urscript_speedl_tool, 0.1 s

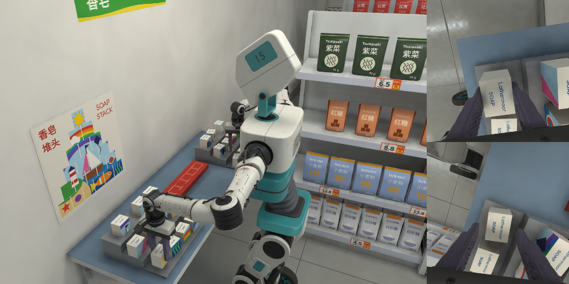R 114 953 1652, 1 100 0, -97 1 22, 66. L -223 986 930, 0 100 0, -91 0 42, 46. Base. Camera 1059, -1 48 88, 100 2 0

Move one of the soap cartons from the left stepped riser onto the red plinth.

speedl(in_tool([0.000, 0.000, 0.000, 0.00, 0.00, 0.00]), a=5) # right
rq_move(124) # right
speedl(in_tool([-0.052, 0.019, -0.212, 0.00, 0.00, 0.00]), a=5) # left
rq_move(178) # left
set_base([0.000, 0.000, 0.00])
